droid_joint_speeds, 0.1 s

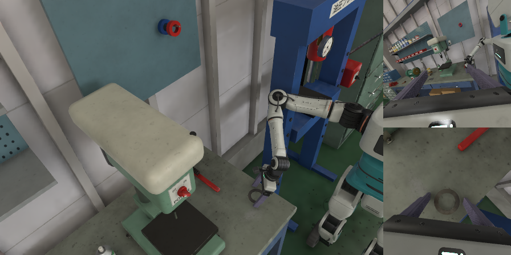R joints 99 72 -124 114 -120 68 102, 432 -430 865, 22 -27 -94, -78 -63 0, 105. L joints 20 62 39 98 -42 92 -45, 362 351 1336, 37 -93 -7, -91 -35 -23, 128. Torso joints 402. Camera 1128 3 2107, -46 -56 -69, -71 70 -10

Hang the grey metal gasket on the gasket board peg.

[0.01, 0.01, 0.01, -0.03, 0.06, -0.01, -0.06, 0.48, 0.00, 0.00, 0.00, 0.00, 0.00, 0.00, 0.00, 0.00, 0.000]
